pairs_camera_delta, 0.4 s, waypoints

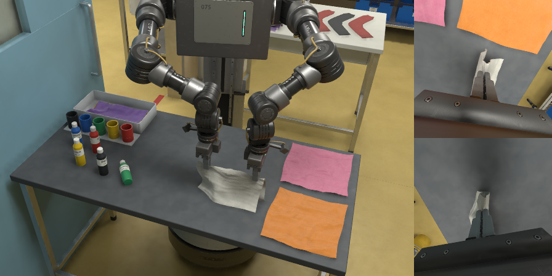R 0 97 1574, -1 79 61, 32 -57 75, 2. L 169 134 1529, -1 80 61, -32 57 -76, 2. Base. Camera 1142, 1 -80 -61

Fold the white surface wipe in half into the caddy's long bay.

R: position x=+8 y=+2 z=+32 rotation rx=-0.5 ry=+0.1 rz=+0.3 grip=-2 | L: position x=+8 y=+2 z=+32 rotation rx=+0.5 ry=+0.6 rz=+0.2 grip=+2 | base forward=+0 left=+0 turn_left=+0.0
